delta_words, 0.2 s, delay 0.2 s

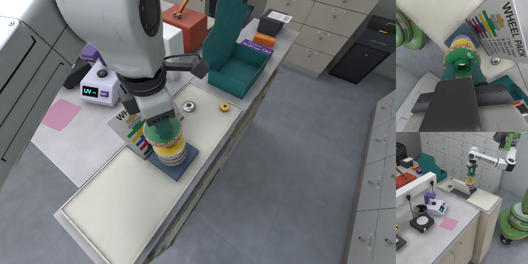R -81 303 194, 0 100 0, -44 0 90, 38. Base. Head 8 60. Camera 520, 0 87 50, 100 0 0

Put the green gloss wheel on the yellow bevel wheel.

R right 2 down 33 away 3 tipaway 0 close 9 B500500500
